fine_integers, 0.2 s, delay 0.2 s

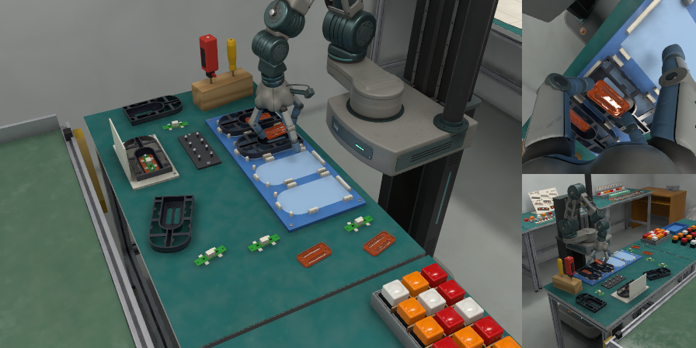R 295 -127 864, -14 -8 -99, 99 -3 -13, 74, tips 0 -46 157, 111 0 148, 0 47 158, -111 0 148. Base. Camera 913 941 1675, -37 -69 -62, -88 47 -1
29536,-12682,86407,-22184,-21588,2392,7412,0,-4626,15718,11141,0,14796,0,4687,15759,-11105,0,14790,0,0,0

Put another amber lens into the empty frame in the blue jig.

29355,-12642,84418,-22180,-21586,2395,5949,0,-4364,15676,11134,0,14803,0,4201,15680,-11112,0,14783,0,0,-4
